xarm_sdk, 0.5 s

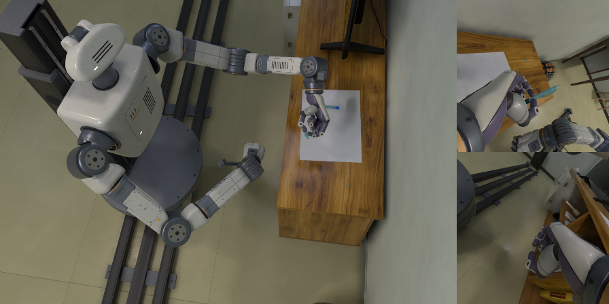R 415 100 324, -8 5 -100, -22 97 7, 4, tips 17 33 106, 18 61 108, 6 43 74, -10 41 65, -21 39 59. L 614 137 565, -35 -87 -35, -87 17 46, 0, tips 17 -35 106, 19 -55 108, 6 -45 62, -10 -43 56, -22 -42 51. Base. Camera 757 -555 1856, -25 39 -89, 93 34 -12
right.set_servo_cartesian([415.5, 100.3, 323.8, 176.2, -3.8, -166.9])
right.set_gripper_position(37)
right.move_thumb(17.4, 33.1, 106.1)
right.move_index(18.2, 61.2, 107.7)
right.move_middle(6.1, 43.3, 74.2)
right.move_ring(-9.7, 40.6, 65.5)
right.move_little(-21.3, 39.2, 59.3)
left.set_servo_cartesian([613.6, 136.5, 565.3, 127.2, -55.0, -53.9])
left.set_gripper_position(0)
left.move_thumb(17.3, -35.1, 106.1)
left.move_index(18.7, -54.9, 107.8)
left.move_middle(6.5, -45.2, 62.4)
left.move_ring(-10.3, -43.2, 55.9)
left.move_little(-22.0, -41.5, 51.1)
base.move(0.0, 0.0, 0.0)

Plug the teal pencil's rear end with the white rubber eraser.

right.set_servo_cartesian([415.3, 100.5, 272.2, 176.2, -3.7, -166.9])
right.move_thumb(17.4, 33.5, 106.4)
right.move_index(18.1, 61.1, 107.6)
right.move_middle(6.0, 43.3, 74.3)
right.move_ring(-9.8, 40.6, 65.3)
right.move_little(-21.1, 39.4, 59.0)
left.set_servo_cartesian([613.5, 136.8, 565.9, 127.1, -55.0, -53.8])
left.set_gripper_position(3)
left.move_thumb(17.7, -40.9, 102.8)
left.move_index(19.7, -49.8, 104.8)
left.move_ring(-10.7, -42.8, 55.3)
left.move_little(-21.3, -40.7, 51.9)
base.move(0.0, 0.2, 0.0)
